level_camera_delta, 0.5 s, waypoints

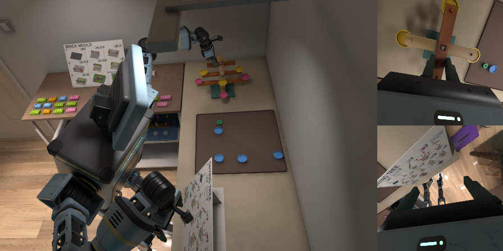R -164 871 367, 0 100 0, -40 0 -92, 110. L 29 1050 1390, 32 95 1, 1 1 -100, 25. Base. Camera 1274, -9 75 66, 99 12 0

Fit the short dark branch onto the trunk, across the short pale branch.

R500500500 L500505500500500500492
